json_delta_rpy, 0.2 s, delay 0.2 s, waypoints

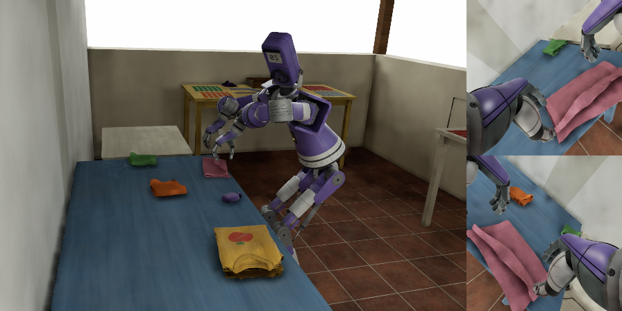R 443 -84 894, -7 -1 -100, 98 20 -7, 50, tips 15 15 124, 21 79 125, 4 80 125, -13 79 121. L 444 107 898, -7 1 -100, -98 19 7, 50, tips 15 -14 124, 21 -79 125, 4 -80 125, -13 -80 121. Base. Camera 946 1940 1560, -27 -91 -32, -96 27 5

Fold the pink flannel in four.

{"right": {"position": {"x": 3.4, "y": 1.8, "z": -22.4}, "rotation": {"roll": -0.3, "pitch": 0.6, "yaw": -4.2}, "thumb": {"thumb_x": 0.1, "thumb_y": 0.3, "thumb_z": 0.0}, "index": {"index_x": 0.0, "index_y": -0.4, "index_z": 0.0}, "middle": {"middle_x": 0.0, "middle_y": -0.4, "middle_z": 0.0}, "ring": {"ring_x": 0.0, "ring_y": -0.3, "ring_z": 0.0}}, "left": {"position": {"x": 1.4, "y": -16.3, "z": -27.2}, "rotation": {"roll": 0.3, "pitch": 1.0, "yaw": 5.6}, "thumb": {"thumb_x": 0.1, "thumb_y": 0.1, "thumb_z": 0.0}, "index": {"index_x": -0.1, "index_y": 0.7, "index_z": 0.0}, "middle": {"middle_x": 0.0, "middle_y": 0.9, "middle_z": 0.0}, "ring": {"ring_x": 0.0, "ring_y": 0.3, "ring_z": 0.0}}, "base": {"forward": 0.6, "left": 0.1, "turn_left": 0.0}}
